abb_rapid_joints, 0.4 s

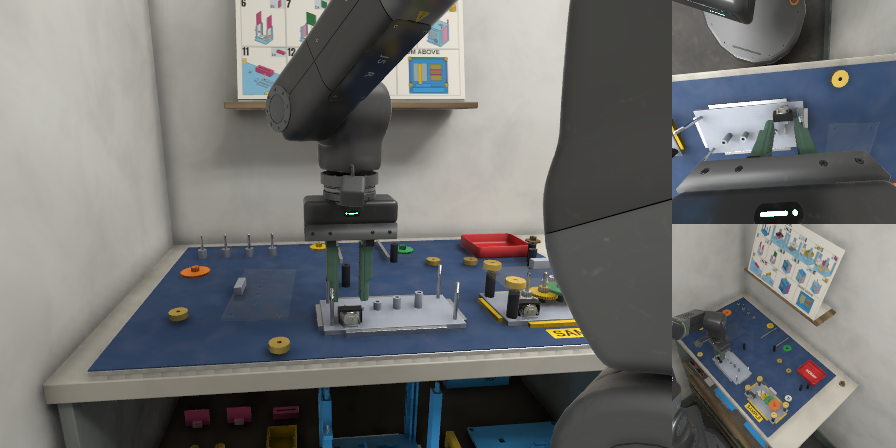R joints -55 18 106 0 56 34, 319 255 858, 0 0 -100, -34 94 0, 27. Torso joints 319. Base. Camera -165 143 1074, 94 25 -25, 26 -97 0
MoveAbsJ [-54.7,18.1,105.7,0.3,56.2,34.4], vmax, fine, tool0;
g_MoveTo 27.5;
Set_torso [318.9];
Set_base [0.0,0.0,0.0];

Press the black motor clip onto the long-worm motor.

MoveAbsJ [-54.9,18.1,106.1,0.3,55.8,34.6], vmax, fine, tool0;
g_MoveTo 0.5;
